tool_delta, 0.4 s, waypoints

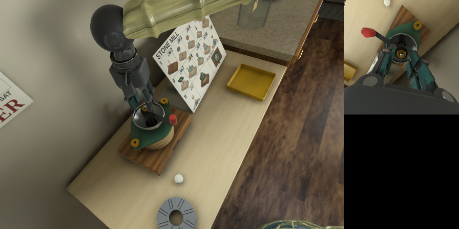R -139 427 354, 0 100 0, -98 0 18, 38. Camera 675, -9 82 57, 99 12 0

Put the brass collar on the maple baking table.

R498500524500500501500
